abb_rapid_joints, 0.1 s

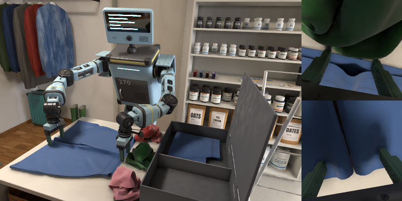R joints 103 26 -105 55 -86 70 -63, 624 -253 814, 0 0 -100, 100 5 0, 88. L joints 84 22 -64 62 61 -90 -53, 606 198 817, -1 0 -100, 100 5 -1, 68. Torso joints 445. Base. Camera 1412 606 1467, -89 -30 -35, -33 94 4
T_ROB_R: MoveAbsJ [103.2,25.8,-104.7,55.4,-86.2,70.2,-62.6], vmax, fine, tool0;
T_ROB_R: g_MoveTo 88.4;
T_ROB_L: MoveAbsJ [84.1,21.7,-64.3,62.0,60.8,-89.9,-52.5], vmax, fine, tool0;
T_ROB_L: g_MoveTo 68.4;
Set_torso [444.6];
Set_base [0.0,0.0,0.0];

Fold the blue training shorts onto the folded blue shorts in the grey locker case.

T_ROB_R: MoveAbsJ [102.9,25.7,-104.8,55.1,-86.3,69.9,-62.7], vmax, fine, tool0;
T_ROB_R: g_MoveTo 88.0;
T_ROB_L: MoveAbsJ [84.0,21.4,-64.3,61.2,60.6,-89.4,-52.9], vmax, fine, tool0;
